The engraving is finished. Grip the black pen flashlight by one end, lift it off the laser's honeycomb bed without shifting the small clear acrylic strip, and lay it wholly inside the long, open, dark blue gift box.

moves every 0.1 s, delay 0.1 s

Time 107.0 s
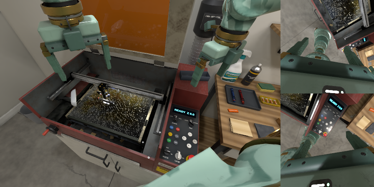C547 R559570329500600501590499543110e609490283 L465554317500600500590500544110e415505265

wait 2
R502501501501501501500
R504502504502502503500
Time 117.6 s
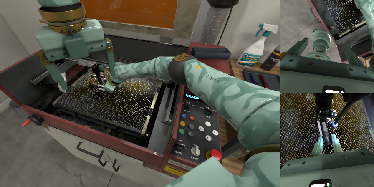C547 R454633381457582538539479590016e535558326 L469553308500600500590500544110e416500260

R500499500
hold
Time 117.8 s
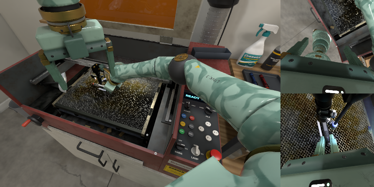C547 R454633381457582538539479590016e535558326 L469553308500600500590500544110e416500260

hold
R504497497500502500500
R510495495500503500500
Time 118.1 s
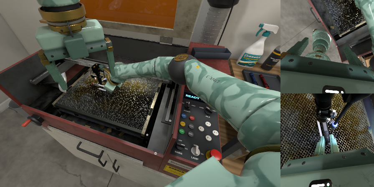C547 R455632380457582538539479590016e536557326 L469553308500600500590500544110e416500260

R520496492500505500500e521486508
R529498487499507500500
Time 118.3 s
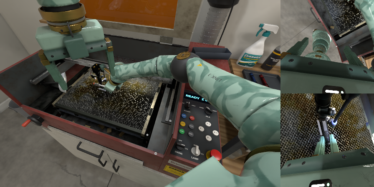C547 R458631379459582539542479588016e540554328 L469553308500600500590500544110e416500259

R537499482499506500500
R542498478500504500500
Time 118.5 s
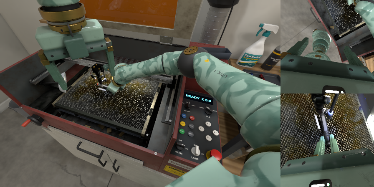C547 R464631376460582541547479586017e549552330 L469553308500600500590500544110e416500259

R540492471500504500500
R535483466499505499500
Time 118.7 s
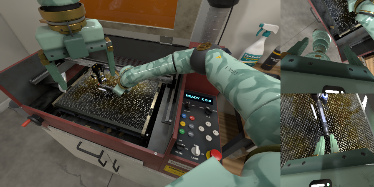C547 R474630371461582543549479584009e559550330 L469553308500600500590500544110e416500259

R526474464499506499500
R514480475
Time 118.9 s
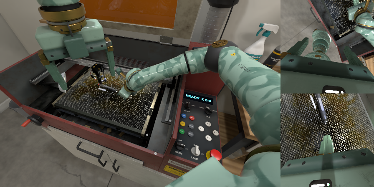C547 R479627366463582544552479583000e563549330 L469553308500600500590500544110e416500259

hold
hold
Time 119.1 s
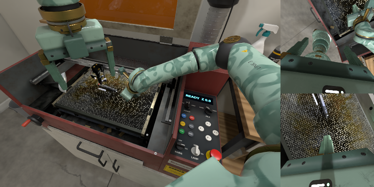C547 R483622360464582545555479581000e568546330 L469553308500600500590500544110e416500260

R499500501500500500529
R494499505500498500500
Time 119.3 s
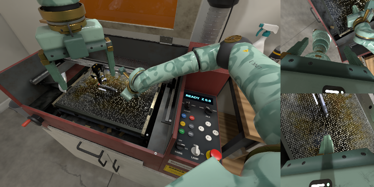C547 R483622360464582545554479581000e568546330 L469553308500600500590500544110e416500259

R488499511500496500500
R482500517500494500500
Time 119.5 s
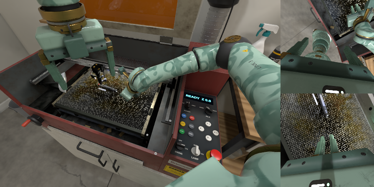C547 R481622361463582544553479582029e566546330 L469553308500600500590500544110e416500260

R478500521500493500500
R477500522500493500500
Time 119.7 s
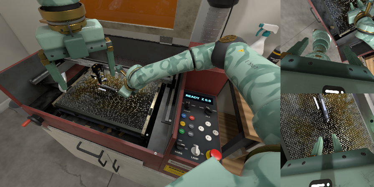C547 R476622366462582542549479585029e561547330 L469553308500600500590500544110e416500259

R479499520500494500500
R484499516501495501500
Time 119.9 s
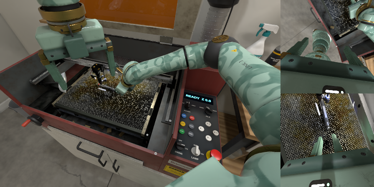C547 R473622369460582540545479587029e559547331 L469553308500600500590500544110e416500259

R489499511501497501500
R495499505500498500500
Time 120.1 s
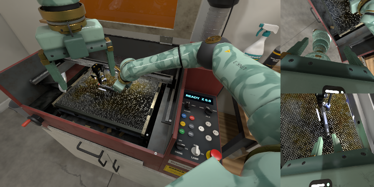C547 R468622374458582539541479589029e554548330 L469553308500600500590500544110e416500259

R498499501
hold
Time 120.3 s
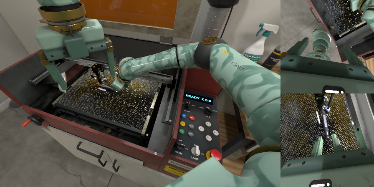C547 R467622374458582538540479589029e553548330 L469553308500600500590500544110e416500259

hold
R498509503500503500500e492503499
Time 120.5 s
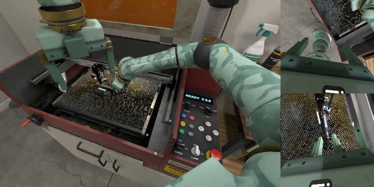C547 R467622374458582538540479589029e553548330 L469553308500600500590500544110e416500259

R495517507500506500500
R493518507500505500500
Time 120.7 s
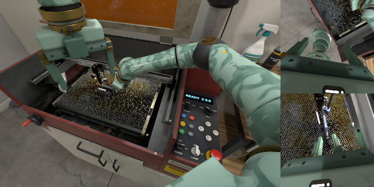C547 R466625376459582539543480588029e549550330 L469553308500600500590500544110e416500260

R494515507
R495511506501501500500
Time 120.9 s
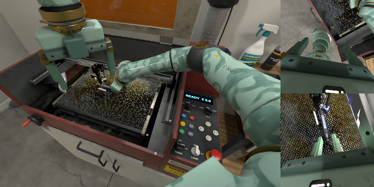C547 R465628377460582540545480587029e548551330 L469553308500600500590500544110e416500259

R496509504
hold
